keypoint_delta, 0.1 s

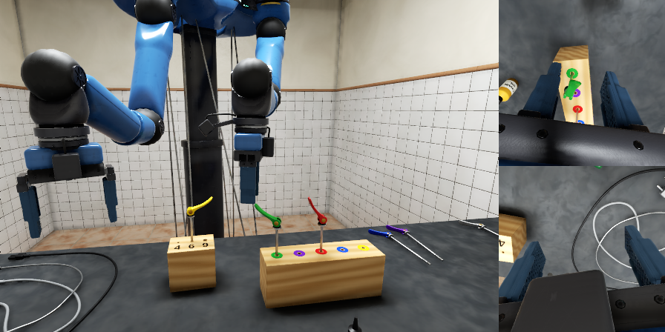R -284 175 405, 0 100 0, -84 0 -54, 94. L 0 166 517, -2 100 -3, 14 3 99, 46. Base. Camera 389, 0 21 98, 100 1 0

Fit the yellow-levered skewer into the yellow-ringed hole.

R500500500 L471495519479499500496500499 B500500500
